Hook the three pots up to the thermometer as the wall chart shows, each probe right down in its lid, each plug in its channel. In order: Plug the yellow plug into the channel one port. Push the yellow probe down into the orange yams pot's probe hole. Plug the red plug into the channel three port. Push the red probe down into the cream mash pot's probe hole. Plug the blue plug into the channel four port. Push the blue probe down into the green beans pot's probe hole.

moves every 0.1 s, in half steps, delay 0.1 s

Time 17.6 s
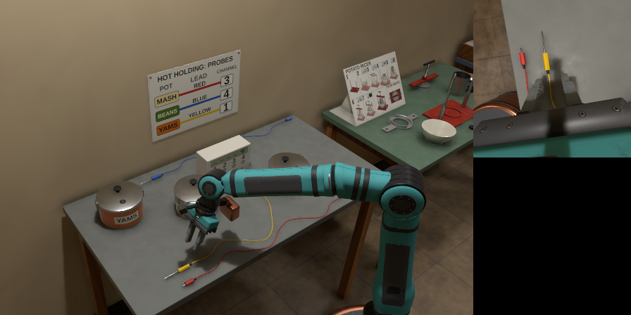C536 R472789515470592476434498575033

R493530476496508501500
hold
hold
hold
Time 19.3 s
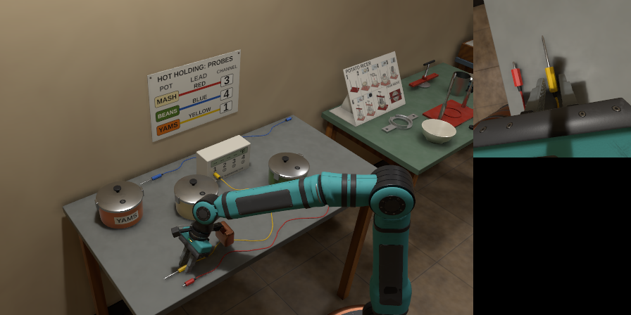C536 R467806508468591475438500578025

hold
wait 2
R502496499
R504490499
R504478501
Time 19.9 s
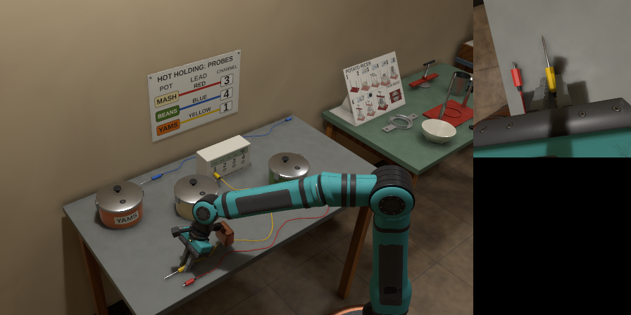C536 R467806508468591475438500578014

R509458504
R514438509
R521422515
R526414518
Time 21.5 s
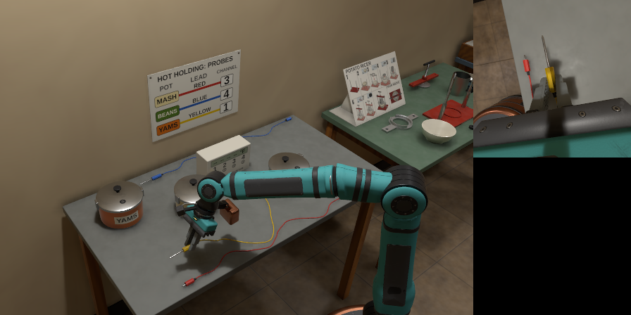C536 R470786513469593478435496576014

R460444538541468501500
R453438542547462501500
R450434546551460502500
R448432545553460502500
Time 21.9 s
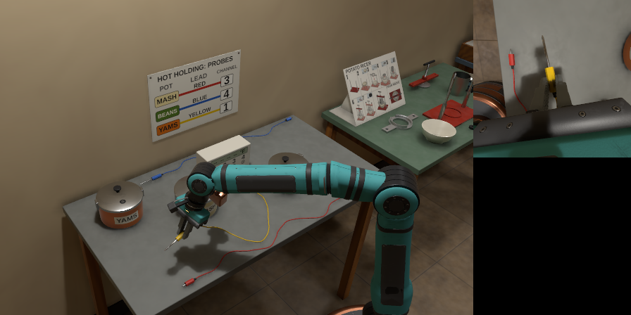C536 R463777519471596494422480559014

R448430545553460502500
R448430545553460502500
R448430547553460502500
R445432549552460504500
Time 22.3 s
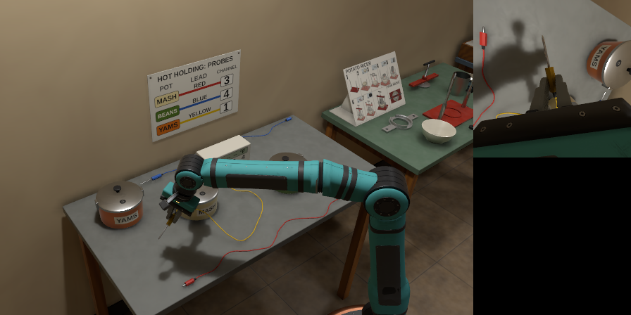C536 R454765528469593518410465528014

R444436548552460504500
R439446549552460504500
R435454551553460502500
R430468554553460502500
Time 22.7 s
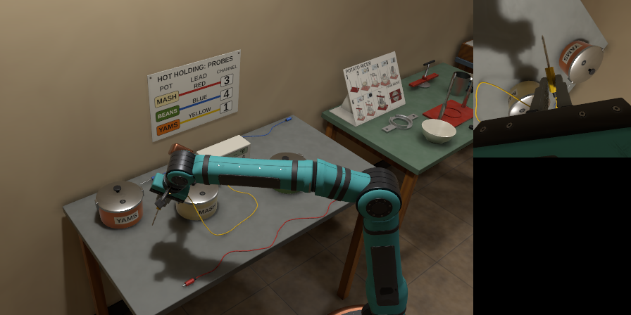C536 R444756536462585537408461495014

R425480556553460502500
R423486556551458504500
R423488556551458504500
R423490556552458504500
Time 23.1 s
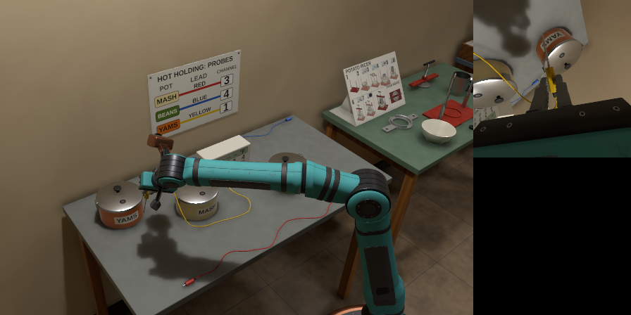C536 R432754544454574549412466467014

R423490556552458504500
R421494556552458504500
R424498552551460504500
R430506545549462503500
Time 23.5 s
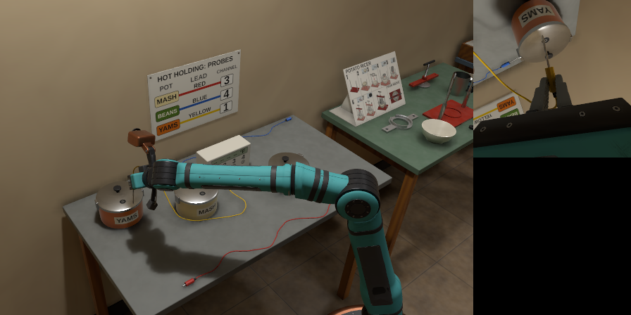C536 R419753554441558556423479439014

R440516539545464502500
R454526530536470502500
R468530523526478502500
R481528512516486502500
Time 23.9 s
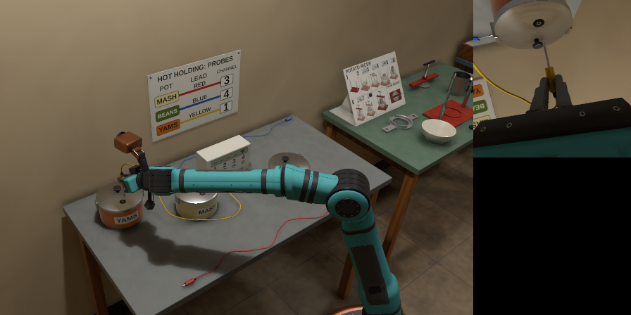C536 R409756560430544556436496423014

R490520506
R500510502504496501500
hold
R504498501
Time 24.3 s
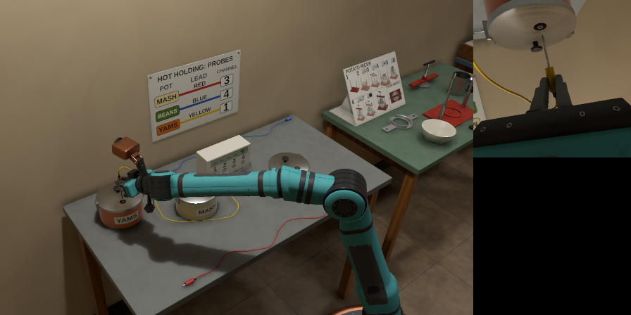C536 R407759561427541555440500420014

hold
hold
R502502499
R502506499
R502512499
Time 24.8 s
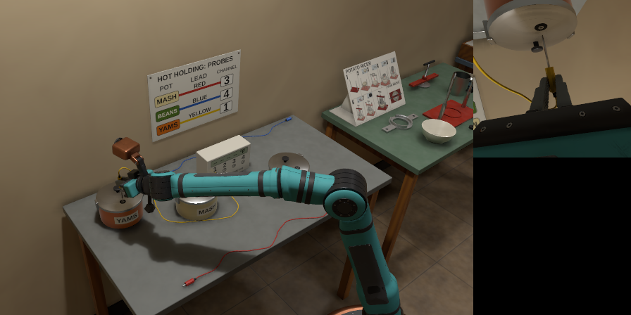C536 R407760561427541555440500420014

R502516499
R502520499
R502524499
R502534499
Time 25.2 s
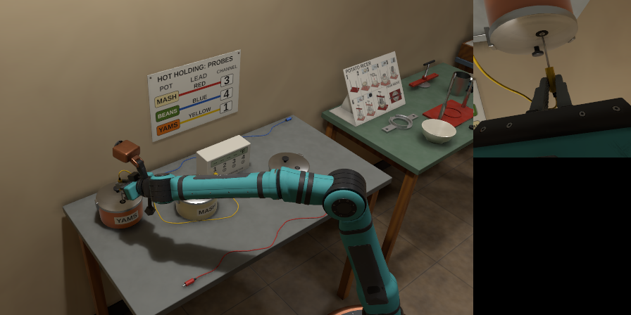C536 R407763561427541555440500420014

R502544499
R502550499
R502550500
R502550500
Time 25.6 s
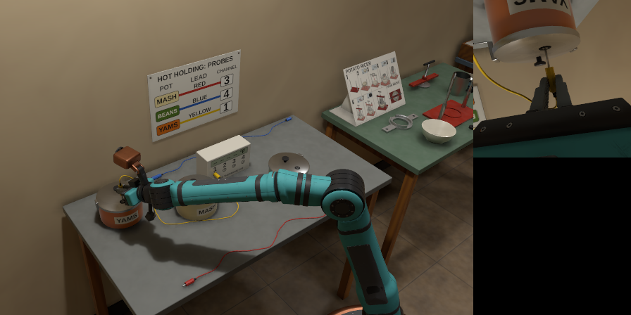C536 R407769561427540555440500420014

R502546500
R502540500
R502528500
R502510500
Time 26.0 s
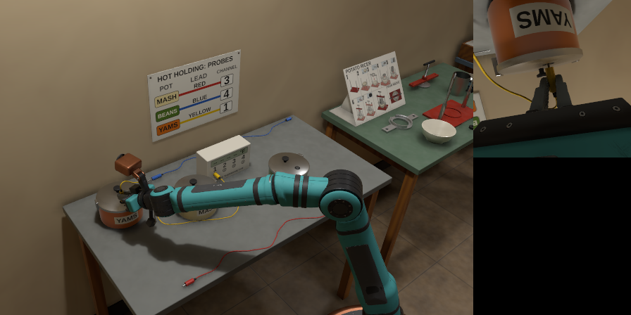C536 R407776561427540555440500420014

R502496500
R502494500
hold
hold
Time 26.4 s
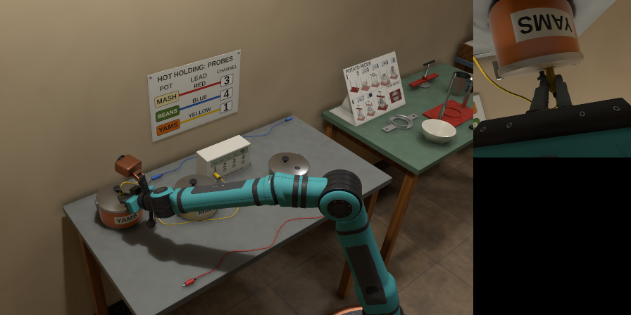C536 R407776561427541555440500420014

hold
hold
hold
R502494499500500500519
hold
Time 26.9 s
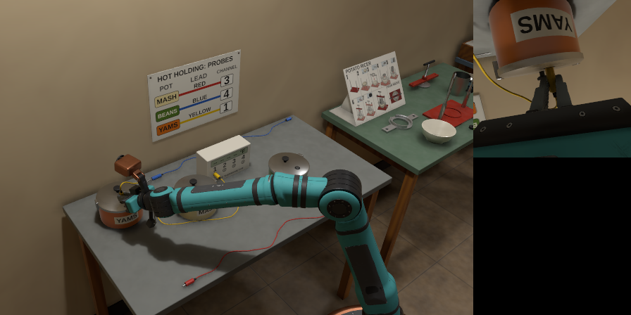C536 R407776561427541555440500420014

hold
hold
R505496497
R512492494
R522490487
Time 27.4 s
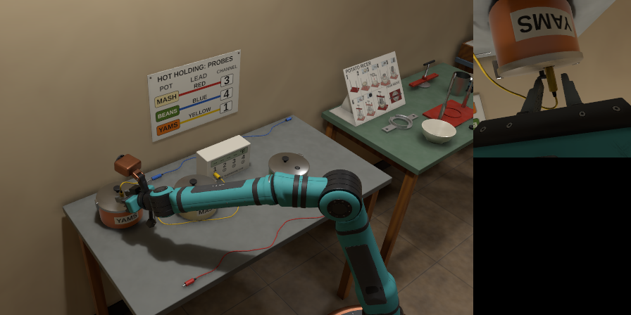C536 R407776561427541555440500420033

R532488477500496498500
R546494463501490494500
R556506452501484488500
R563522443500476482500
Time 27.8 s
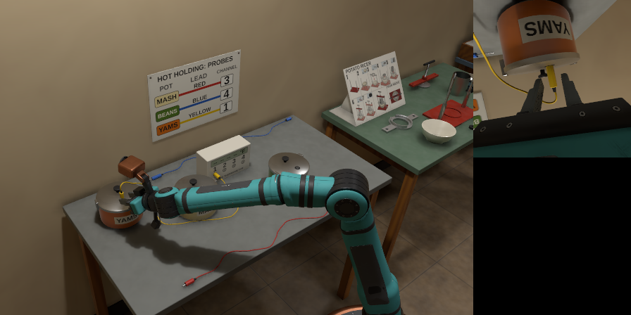C536 R413776556426543552444502417033

R566538437500468473500
R565544433499462469500
R565540433499460469500
R564532435499462471500
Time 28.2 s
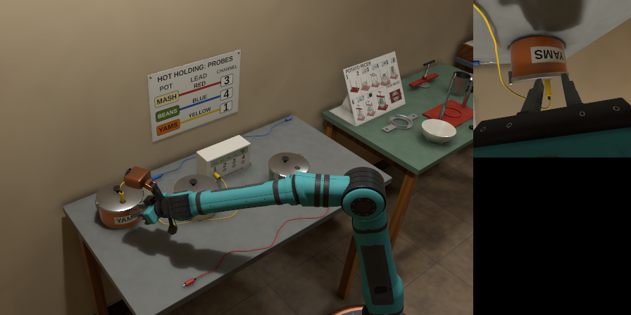C536 R422782547425553540458509410033

R565520433501462471500
R568514430499460471500
R573508425499458469500
R581506418498456465500
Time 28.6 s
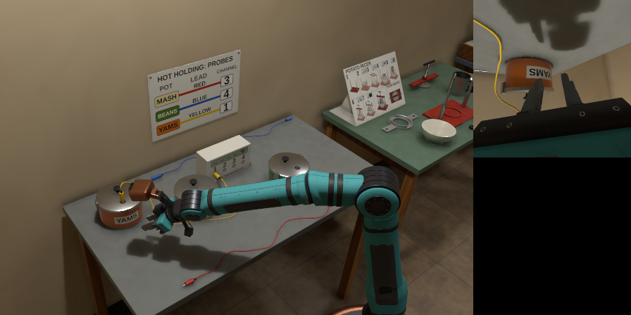C536 R433786536428565524481514403033

R588502414498454463500
R593504411499452461500
R595502409499450461500
R595502409499450461500
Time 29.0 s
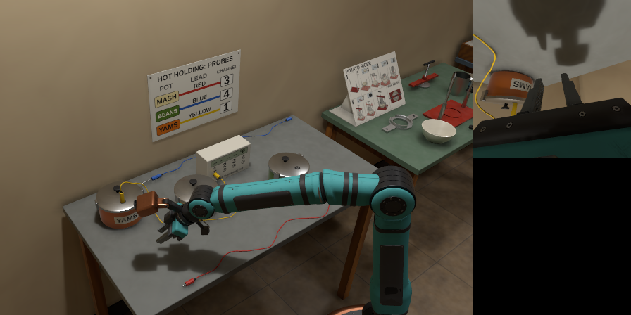C536 R447787522439579507509516402033

R597500412499450461500
R599502412499450461500
R596506416499452461500
R588512422498456463500
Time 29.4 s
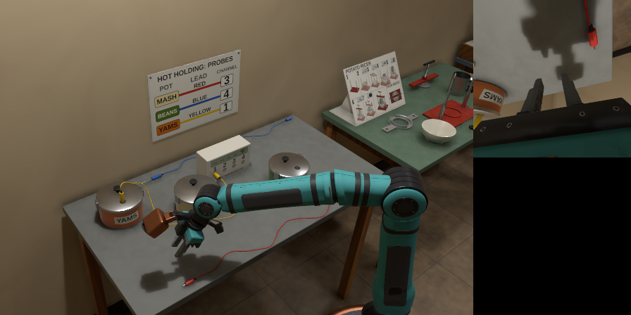C536 R462788508457590493539511408033

R573520435499462467500
R555524447498470475500
R540526462498478481500
R524522477
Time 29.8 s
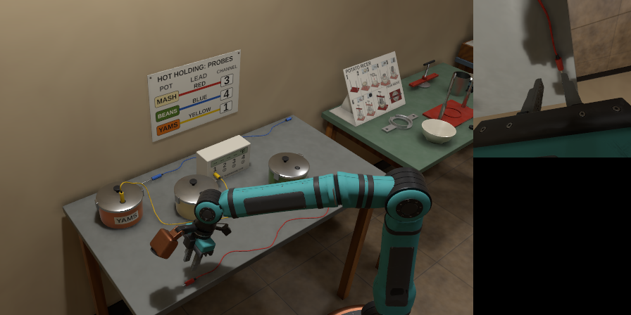C536 R474792497476596485559502419033

R513516489499494494500
R505508495
hold
hold
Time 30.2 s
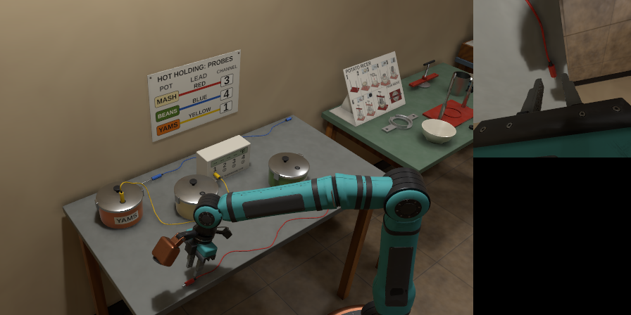C536 R475794495479596484561500421033

hold
R500508498500500500495
R499520496500500498492
R496538493
R492548492
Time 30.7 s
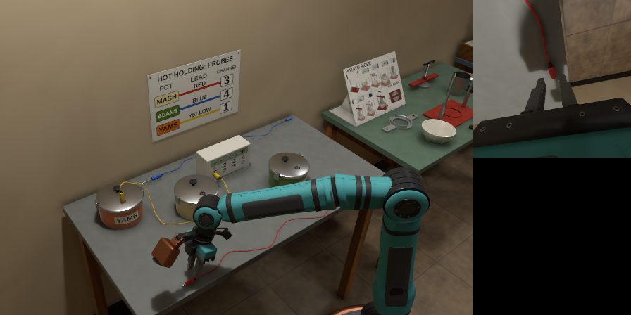C536 R475796495480597484561500421025

R492548492500498500500
R494542492
R497530495
R499518496
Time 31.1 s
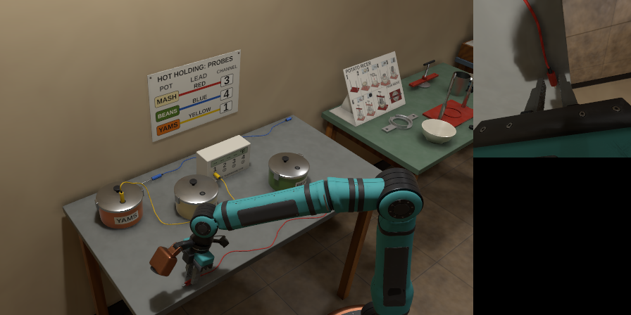C536 R473804494480597484562500421025

R500508498
hold
hold
R502498500500500500475
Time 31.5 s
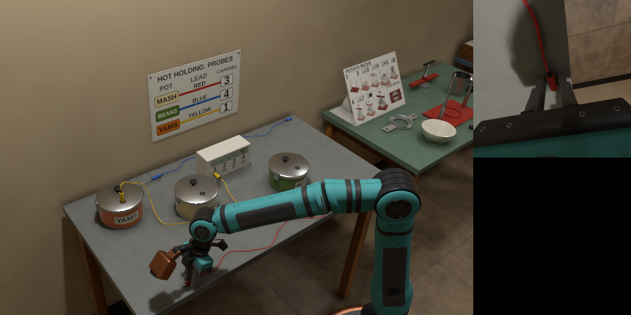C536 R473807493480597484562500422025

hold
hold
hold
R502496499
R502488499
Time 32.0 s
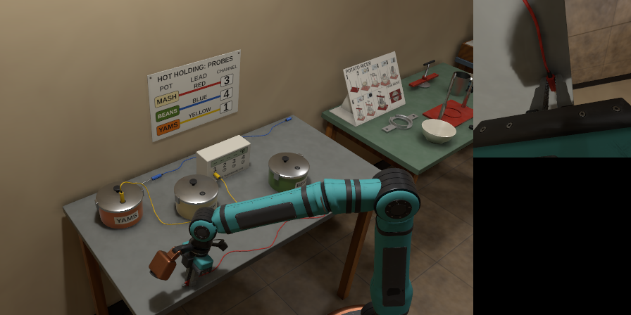C536 R472807493481597484562499422014

R504478501
R509458504
R514438509
R521422515
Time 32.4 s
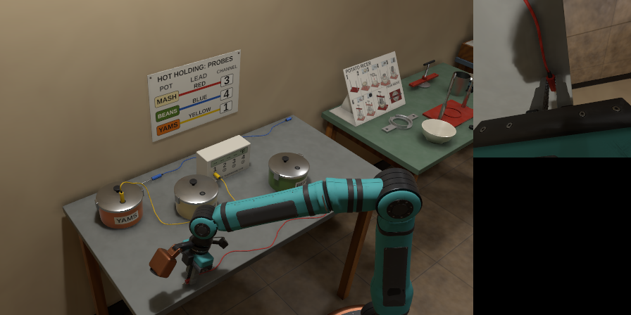C536 R473801494480597484562500422014

R526416518
R525426518
R520442513
R513466507
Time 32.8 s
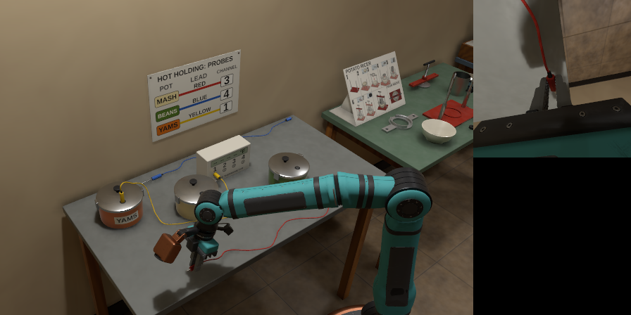C536 R477790497480597484562500422014

hold
R504492501
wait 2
R506500508500504500500
R512502517500508500500
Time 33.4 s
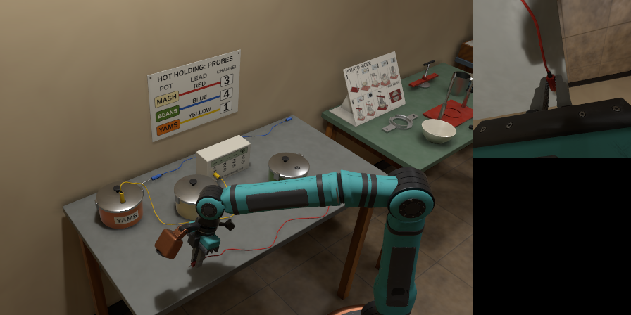C536 R477788497481597484562499422014

R522504538500516500500
R532504559502522500500
R544504584502532500500
R556504603502538500500
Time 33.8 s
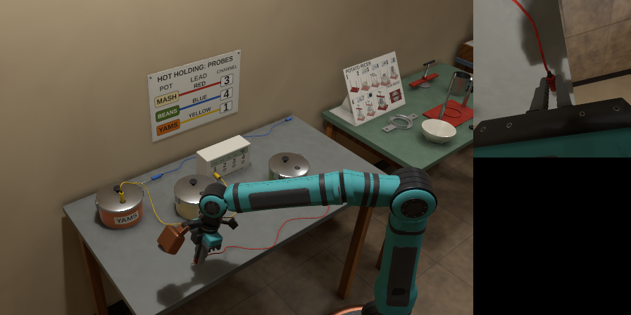C536 R481789504479597486555499416014

R564500620500544500500
R569500627502546500500
R570498631502548500500
R572498632502548500500
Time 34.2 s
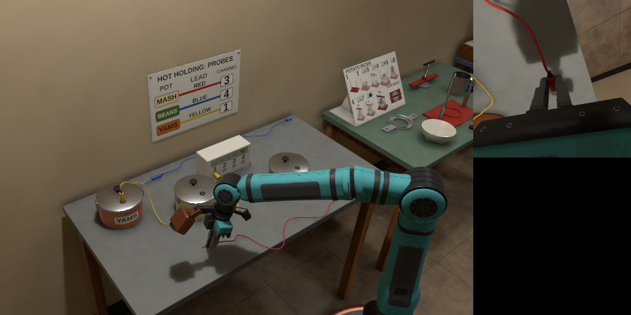C536 R489789520477597490536499407014

R572496634502550499500
R572498634502550499500
R572498634502550499500
R572498634502548499500
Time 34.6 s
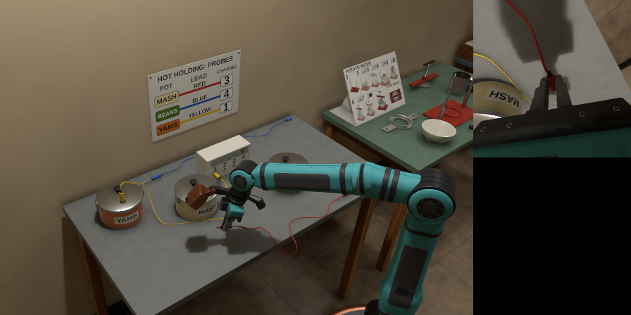C536 R502789545475597498505499400014

R565498634502548499500
R558498637502548499500
R543498640502550500500
R532498643502550500500
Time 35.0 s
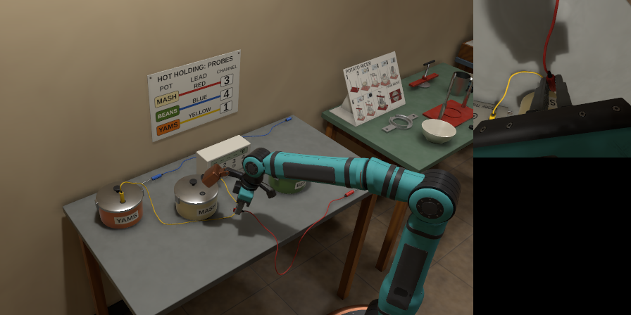C536 R512789567476597505478499402014

R517498646502548499500
R507496647502548499500
R500498650502548499500
R496498649502548499500
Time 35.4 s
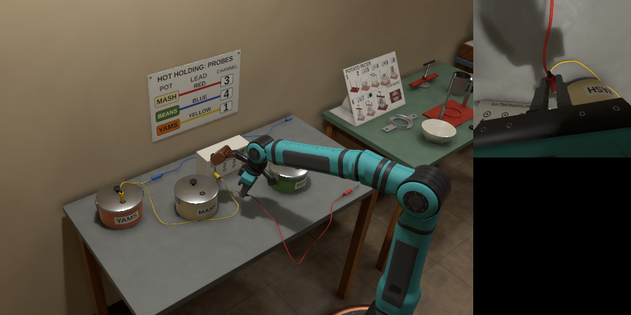C536 R515789590478597511452499412014

R497498647502548499500
R494500640502546499500
R496508624502540500500
R494516603502534500500
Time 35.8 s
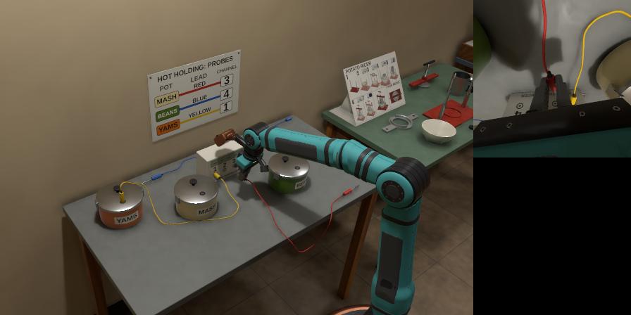C536 R514790611482597516433499426014

R495524575502524500500
R494526550502516500500
R496524528
R497518512
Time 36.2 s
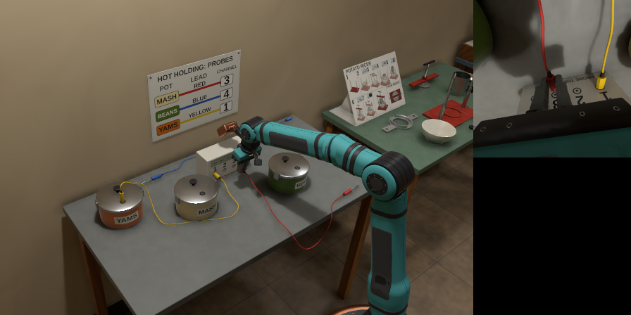C536 R513793626484597519422500438014

R499510504
hold
hold
hold
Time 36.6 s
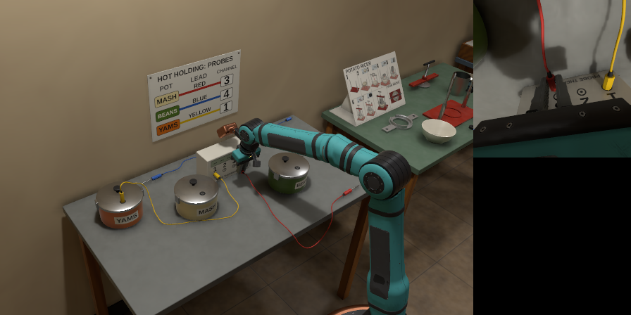C536 R513796627485597520421500439014

hold
hold
R500498498
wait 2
R498498501
R492498506500500498500
R489500510
R487500511
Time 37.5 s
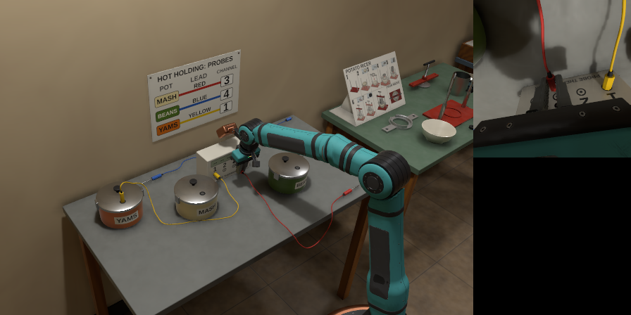C536 R512796628485597520421500439014

R489498514
R489496514
R488496518
R485498521
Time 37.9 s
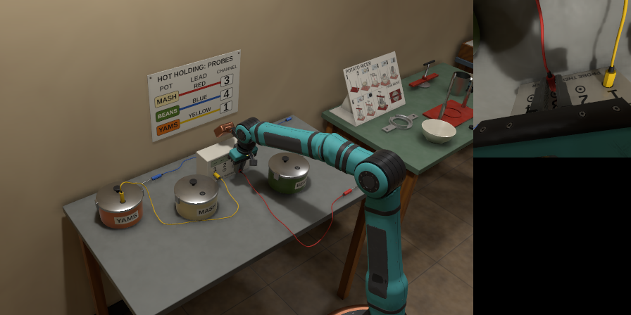C536 R510796630486597519421501439014

R483500521
R486500517
R491500510
R500500498501498502500
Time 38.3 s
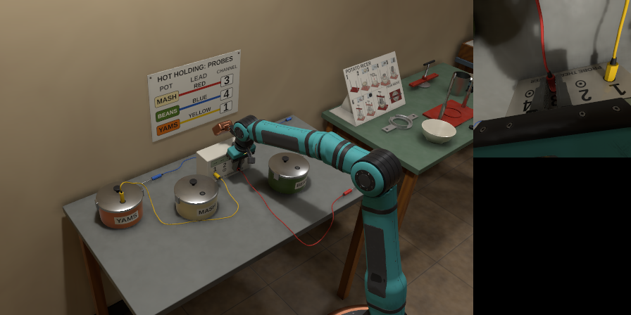C536 R508796632486597519421501439014

hold
hold
hold
R500500498500500500519
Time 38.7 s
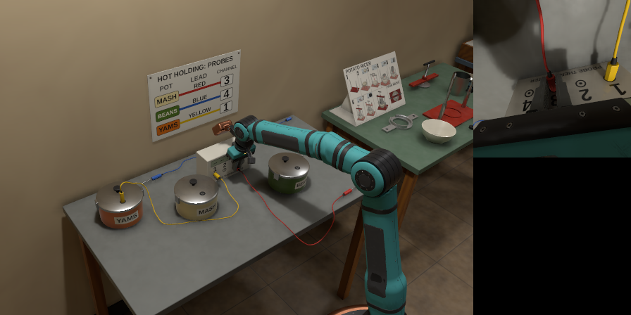C536 R508796632486597520421501439014

hold
hold
hold
R503494497
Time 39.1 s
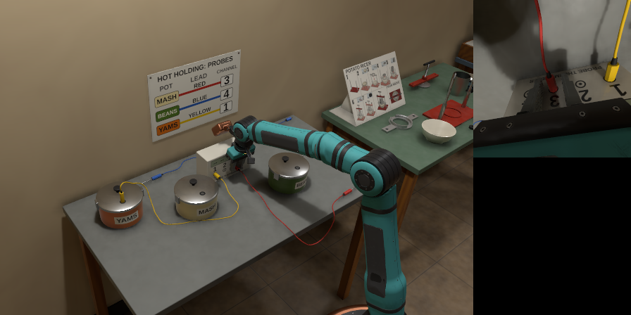C536 R508797632486597519421501439033

R505488495
R508480494
R517464490500494498500
R530448486499488496500
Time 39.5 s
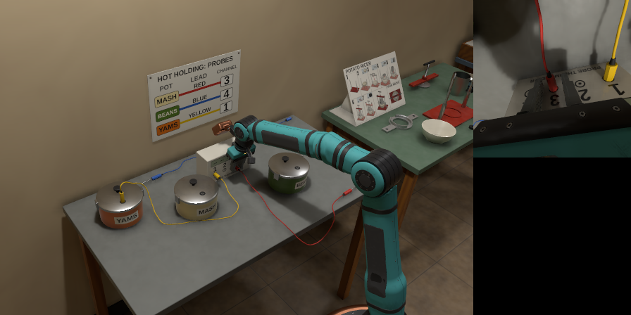C536 R508795632486597520421501439033

R548428480498480491500
R567412477497472487500
R586406473498462481500
R601408472499454477500
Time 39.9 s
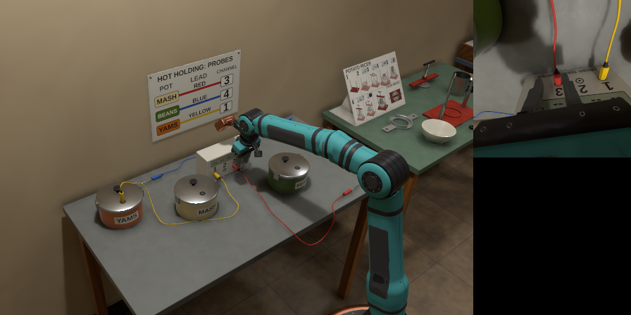C536 R516783628489598517429504429033

R615424471498450475500
R626440472498448475500
R636460470496448474500
R643476470496448474500
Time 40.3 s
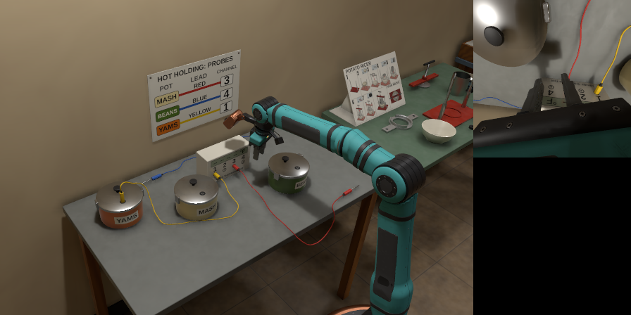C536 R532773624496599515449511414033

R647488467496446472500
R649496467498446473500
R650498465498446473500
R649498467498448473500
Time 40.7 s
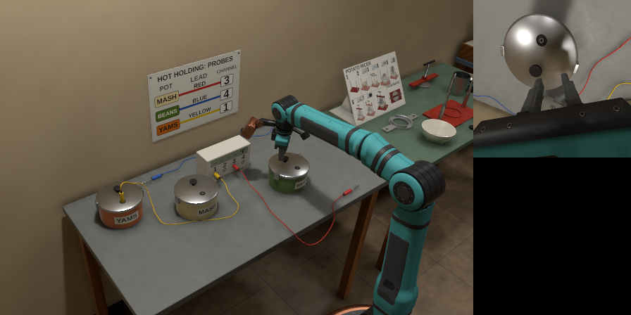C536 R558770619507599514483515402033

R649500467496448472500
R647506469496448472500
R643518470496448472500
R636532472498448473500
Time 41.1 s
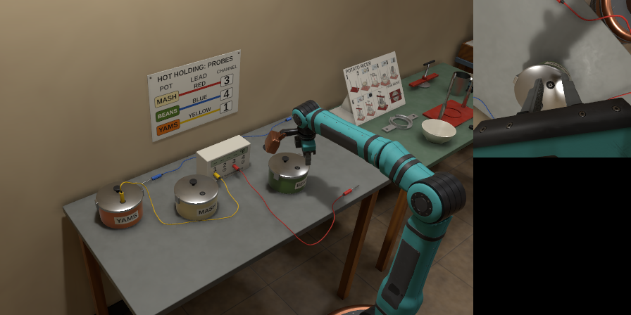C536 R579770614516598515511514402033

R627554474498446473500
R618570476498446473500
R607584480498450475500
R596586483499456477500
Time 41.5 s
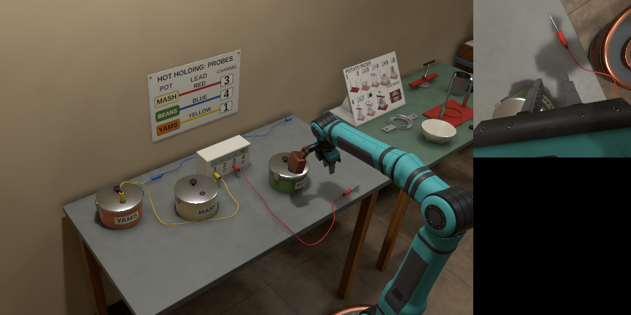C536 R600777610525595520542509410033

R578580490498464481500
R561566492499472485500
R540548497
R523532497499492494500
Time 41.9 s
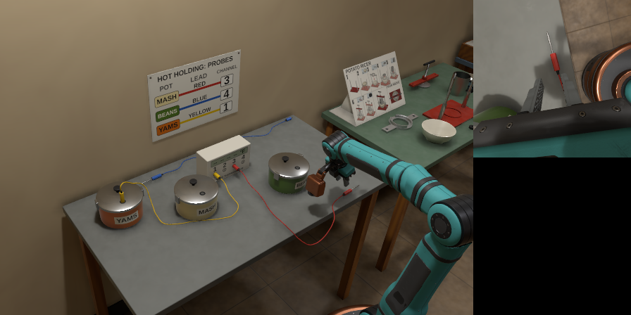C536 R614790608530592526562502421033

R513516499500496498500
R504506499
hold
hold
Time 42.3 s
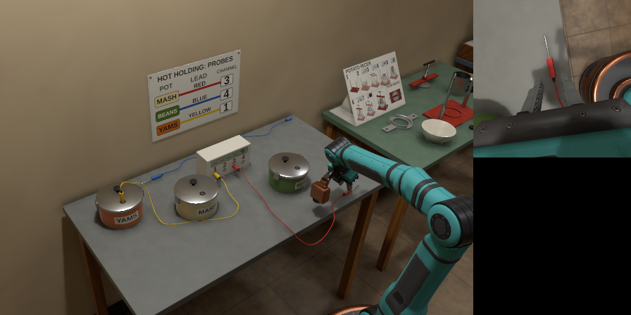C536 R617795608531591527565500424033

R503508503500500500495
R509520506500502500492
R514536511
R517546514
